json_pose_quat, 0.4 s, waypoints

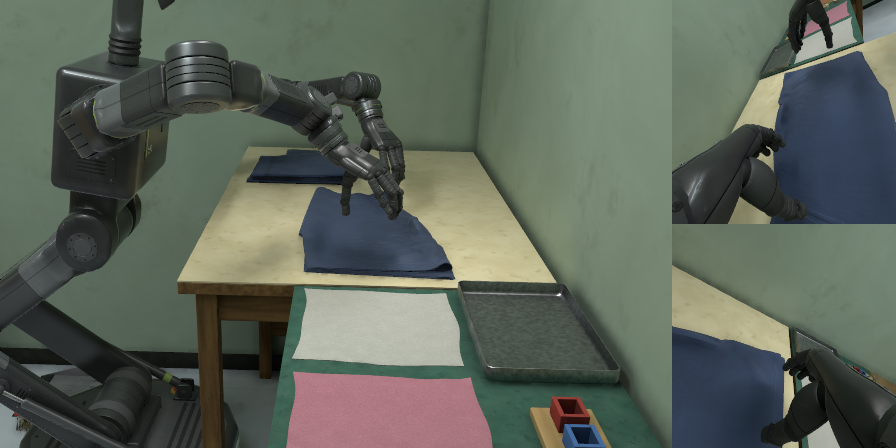R 565 -192 107, 10 -1 -99, 95 -31 10, 84, tips 15 -3 124, 21 96 125, 4 96 125, -12 96 122, -27 96 107. L 578 126 78, -8 -4 -100, -59 80 1, 83, tips 15 3 125, 21 -95 125, 4 -96 125, -13 -96 122, -28 -96 107. Base. Camera 530 -1546 559, -2 94 -34, 100 3 2
{"right": {"position": [0.565, -0.192, 0.107], "rotation": [0.036, 0.807, 0.588, 0.038], "gripper": 0.084, "thumb": [0.015, -0.003, 0.124], "index": [0.021, 0.096, 0.125], "middle": [0.004, 0.096, 0.125], "ring": [-0.012, 0.096, 0.122], "little": [-0.027, 0.096, 0.107]}, "left": {"position": [0.578, 0.126, 0.078], "rotation": [0.043, 0.312, -0.949, 0.007], "gripper": 0.083, "thumb": [0.015, 0.003, 0.125], "index": [0.021, -0.095, 0.125], "middle": [0.004, -0.096, 0.125], "ring": [-0.013, -0.096, 0.122], "little": [-0.028, -0.096, 0.107]}, "base": [0.000, 0.000, 0.000]}

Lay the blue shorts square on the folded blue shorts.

{"right": {"position": [0.492, -0.127, 0.101], "rotation": [0.011, 0.921, 0.385, 0.059], "gripper": 0.083, "thumb": [0.015, -0.002, 0.124], "middle": [0.004, 0.096, 0.126], "ring": [-0.012, 0.097, 0.122], "little": [-0.028, 0.098, 0.106]}, "left": {"position": [0.588, 0.086, 0.084], "rotation": [0.062, 0.242, -0.968, 0.010], "gripper": 0.084, "thumb": [0.015, 0.003, 0.124], "index": [0.021, -0.096, 0.125], "middle": [0.004, -0.097, 0.125], "little": [-0.027, -0.096, 0.106]}}
